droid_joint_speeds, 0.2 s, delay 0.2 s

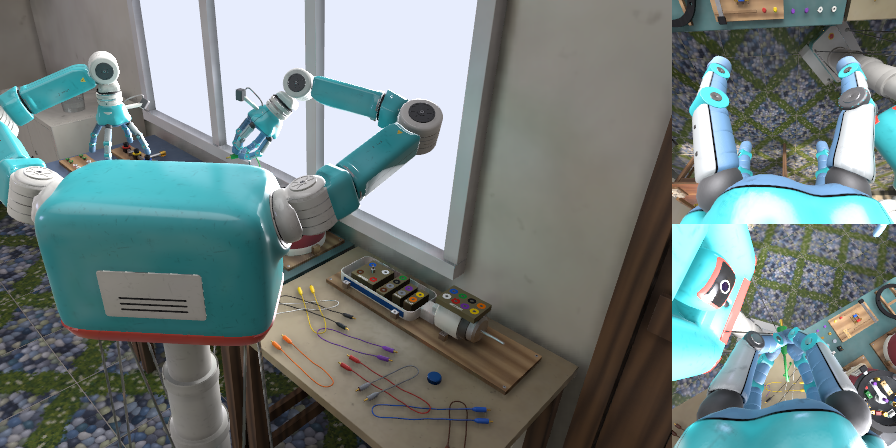R joints 93 71 -59 123 139 -60 100, 295 -81 524, -20 68 -71, 82 -27 -50, 2, tips 0 -3 121, 5 0 124, 0 13 121, -13 0 121. L joints 84 66 -50 108 -73 109 -26, 406 259 469, 1 0 -100, 0 -100 0, 126, tips 0 73 123, 73 0 123, 0 -73 123, -73 0 123. Torso joints 564. Base. Camera -930 -368 1046, 86 4 -50, 5 -100 2

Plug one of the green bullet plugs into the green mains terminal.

[-0.04, 0.15, 0.07, 0.17, 0.06, 0.03, 0.02, 1.00, 0.000, 0.000, 0.000, 0.000, 0.000, 0.000, 0.000, 0.000, 0.000, 0.000, 0.000, 0.000, 0.00, 0.00, 0.00, 0.00, 0.00, 0.00, 0.00, 0.00, 0.000, 0.000, 0.000, 0.000, 0.000, 0.000, 0.000, 0.000, 0.000, 0.000, 0.000, 0.000, 0.000, 0.000, 0.000, 0.00]
